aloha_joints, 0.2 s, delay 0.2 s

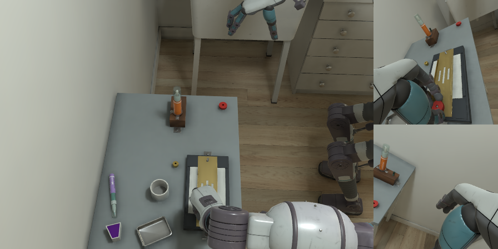R joints 144 27 -85 125 74 -97 97, 598 65 177, 0 0 -100, 100 0 0, 119, tips 21 -14 152, 30 130 154, 6 130 155. L joints 91 87 -49 81 120 -77 -64, 640 675 43, 1 0 -100, -60 80 -1, 15, tips 23 -37 152, 34 -75 154, 7 -71 154. Torso joints 280. Base. Camera 608 1097 1054, 12 -57 -81, -98 -20 0
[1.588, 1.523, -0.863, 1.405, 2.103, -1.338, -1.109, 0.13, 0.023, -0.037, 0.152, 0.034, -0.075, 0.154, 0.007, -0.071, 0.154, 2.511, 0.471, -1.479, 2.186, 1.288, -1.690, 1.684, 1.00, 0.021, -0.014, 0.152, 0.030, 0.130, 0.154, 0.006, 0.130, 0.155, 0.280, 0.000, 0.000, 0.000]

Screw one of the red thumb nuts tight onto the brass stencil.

[1.600, 1.488, -0.848, 1.367, 2.102, -1.426, -1.195, 0.00, 0.019, -0.069, 0.139, 0.031, -0.058, 0.148, 0.007, -0.056, 0.146, 2.510, 0.473, -1.479, 2.187, 1.289, -1.689, 1.684, 1.00, 0.021, -0.014, 0.152, 0.030, 0.130, 0.154, 0.006, 0.130, 0.155, 0.280, 0.000, 0.000, 0.000]
